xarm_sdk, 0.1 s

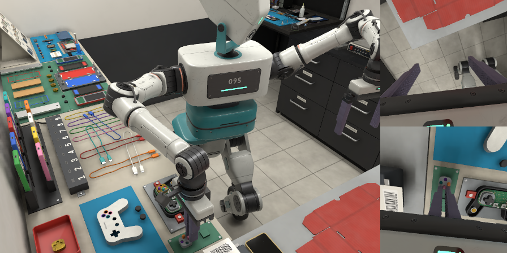R 569 -286 32, 0 0 -100, -97 -22 0, 9. L 429 313 175, 0 0 -100, 0 -100 0, 128. Base. Camera 1082 -444 766, -78 23 -57, 28 96 0
right.set_servo_cartesian([569.1, -286.1, 32.3, 180.0, 0.0, -77.1])
right.set_gripper_position(62)
left.set_servo_cartesian([429.3, 313.1, 175.4, -180.0, 0.0, 0.0])
left.set_gripper_position(850)
base.move(0.0, 0.0, 0.0)

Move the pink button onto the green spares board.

right.set_servo_cartesian([569.2, -286.2, 31.9, 180.0, 0.1, -77.1])
right.set_gripper_position(97)
base.move(-0.1, 0.0, 0.0)
